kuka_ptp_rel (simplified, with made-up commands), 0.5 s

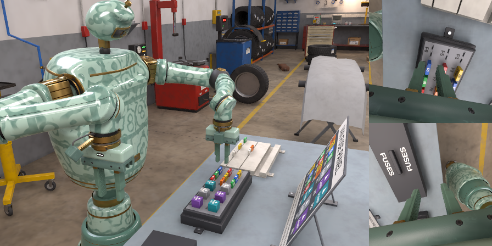R joints 111 84 -97 124 -124 118 -93, 355 -384 221, -1 0 -100, -100 -7 1, 40. L joints 86 35 -91 107 112 -104 16, 439 130 102, 0 0 -100, 100 1 0, 22. Torso joints 357. Base. Camera 819 -911 618, -43 84 -32, 90 45 -3

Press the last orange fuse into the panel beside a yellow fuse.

R: PTP_REL {A1 -0.01, A2 0.09, A3 -0.02, A4 -0.06, A5 0.01, A6 -0.04, A7 -0.12}
L: PTP_REL {A1 -1.33, A2 15.66, A3 3.12, A4 0.89, A5 0.86, A6 0.03, A7 -15.00}
